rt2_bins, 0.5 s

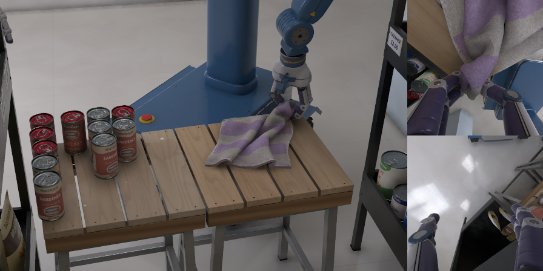R 659 -225 682, 0 0 -100, 0 100 0, 126, tips 0 -75 146, 12 74 147, -12 74 147. L 296 418 507, -13 -3 -99, 8 -100 2, 0, tips 0 5 141, 12 -11 145, -12 -8 145. Camera 1599 1037 1358, -70 -47 -54, -56 83 1

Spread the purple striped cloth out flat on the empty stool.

0 128 128 128 128 128 128 0 128 128 128 128 128 128 128 128 128 128 128 128 128 128 128 255 128 152 141 128 107 137 128 107 136
